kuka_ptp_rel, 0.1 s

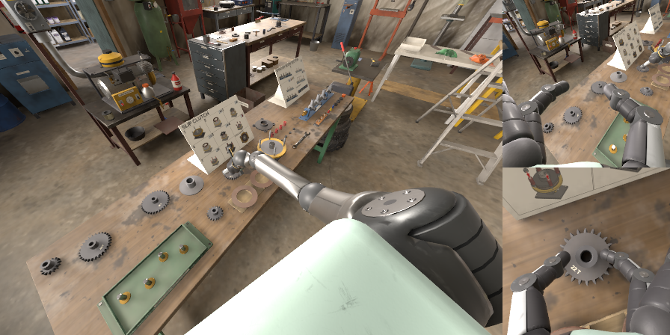R joints 29 24 -24 62 -27 -45 134, 722 -311 47, 56 -2 -83, 3 -100 5, 40, tips 0 -31 145, 23 102 130, 0 26 146, -23 102 130. L joints -25 36 61 139 -66 8 148, 443 359 454, 84 -48 -24, -53 -83 -19, 46, tips 0 33 145, 23 -102 130, 0 -31 147, -23 -102 130. Torso joints 934. Base. Camera 119 -42 799, 55 -36 -75, -55 -84 0

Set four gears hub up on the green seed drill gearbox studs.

R: PTP_REL {A1 0.00, A2 -0.17, A3 -0.24, A4 -0.65, A5 0.54, A6 0.52, A7 -0.37}
R: GRIP(42.1)
